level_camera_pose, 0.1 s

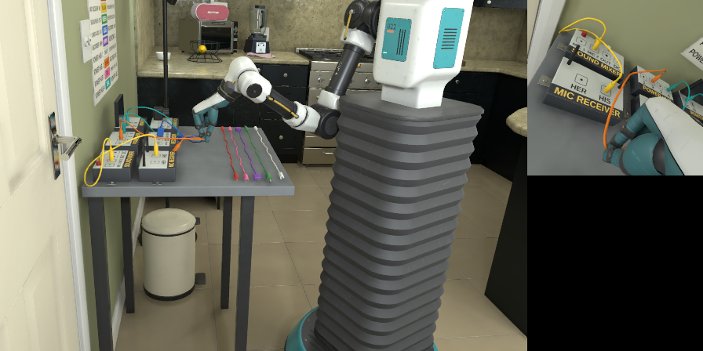R -150 385 1355, 0 100 1, -99 0 15, 0, tips 16 43 125, 17 52 126, 6 45 63, -10 43 56, -22 41 51. Base. Camera 1338, 2 34 94, 100 -6 0
R463596589500600501401500515000t500500500i500500500m500500500r500500500l500500500 B500500500

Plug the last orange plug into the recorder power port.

R465592587500600501401500515000t503530486i506469484
